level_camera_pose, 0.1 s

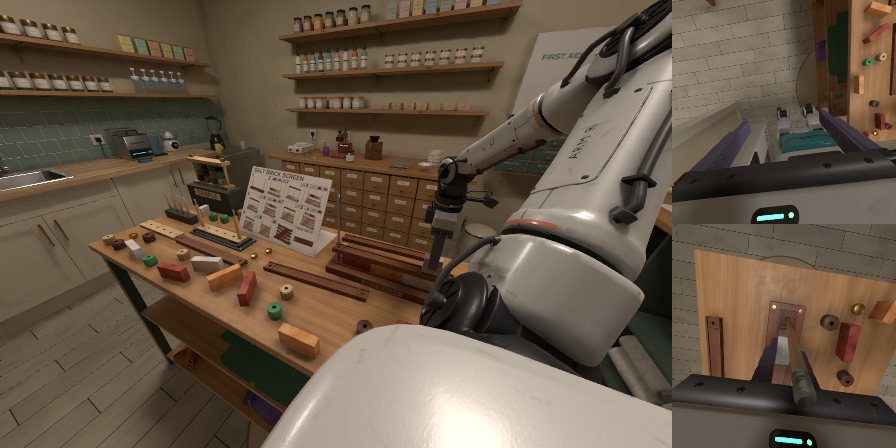R 272 394 498, 0 100 0, -45 0 -89, 24. L -299 31 -33, 0 100 0, 46 0 89, 128. Base. Head -63 29. Camera 523, 0 48 88, 100 0 0
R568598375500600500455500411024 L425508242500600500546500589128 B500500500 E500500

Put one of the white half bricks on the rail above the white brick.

R568600374500600500455500411001
